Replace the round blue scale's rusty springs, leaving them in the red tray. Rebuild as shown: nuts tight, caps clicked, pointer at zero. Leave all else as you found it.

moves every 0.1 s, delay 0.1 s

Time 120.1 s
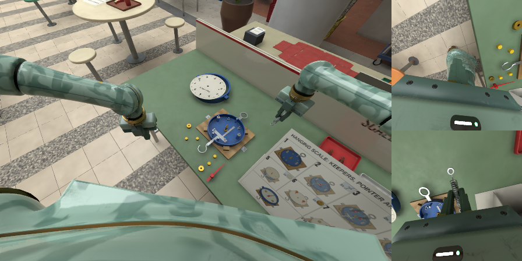C558 R588626343500600500560500420014e613557274 L450628322500600500600500509000e390537304 E509558

R454505520501499500500
R452507515500498500500
R451509511500498500500
R449512508
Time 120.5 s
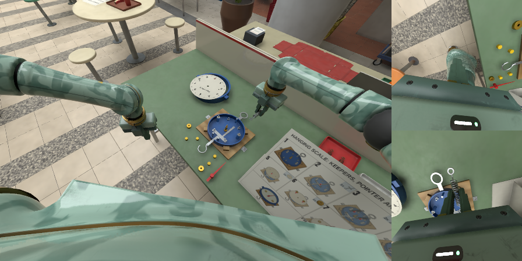C558 R568628351500600499562499421014e599559285 L450628322500600500600500509000e390537304 E509558

R448514506501499500500
R447515504501498500500
R450515504501498500500
R458521503
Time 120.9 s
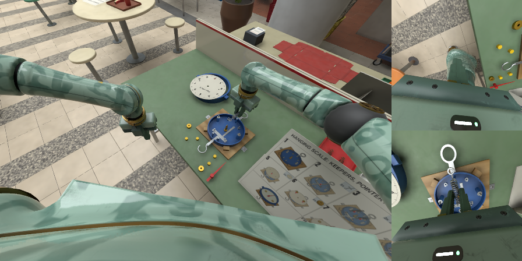C558 R544635354501600500563499423014e578564292 L450628322500600500600500509000e390537304 E509558

R469526502
R484523501501499501500
R495515501
R501506500
